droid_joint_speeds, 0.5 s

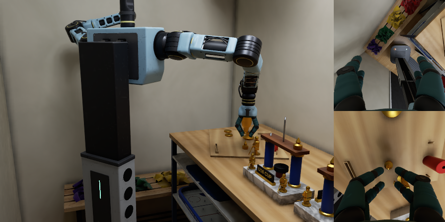R joints 69 89 -102 106 -101 59 -85, 350 -445 90, -1 0 -100, 28 -96 0, 22, tips 18 -19 131, 19 19 131, -19 19 131, -19 -19 131. L joints 117 66 -90 122 -68 105 -32, 370 241 419, 0 0 -100, 0 -100 0, 112, tips 19 66 131, 19 -66 131, -19 -66 131, -19 66 131. Torso joints 865. Base. Camera -1031 -885 534, 82 52 -23, 54 -84 -1

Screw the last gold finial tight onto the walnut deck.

[-0.02, -0.03, 0.00, -0.03, 0.00, -0.02, -0.05, 0.80, 0.000, 0.000, 0.000, 0.000, 0.000, 0.000, 0.000, 0.000, 0.000, 0.000, 0.000, 0.000, 0.00, 0.00, 0.00, 0.00, 0.00, 0.00, 0.00, 0.00, 0.000, 0.000, 0.000, 0.000, 0.000, 0.000, 0.000, 0.000, 0.000, 0.000, 0.000, 0.000, 0.000, 0.000, 0.000, 0.000]
